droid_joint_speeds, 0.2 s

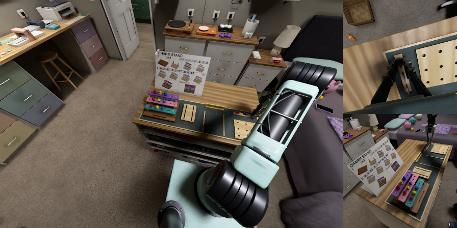R joints 26 63 -10 64 11 53 54, 576 -326 49, 0 0 -100, -100 0 0, 22. Torso joints 406. Base. Camera -11 151 731, 54 13 -83, 23 -97 0

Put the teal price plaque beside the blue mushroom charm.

[0.00, 0.00, 0.00, 0.02, 0.00, -0.01, 0.00, 0.84, 0.000, 0.000, 0.000, 0.00]
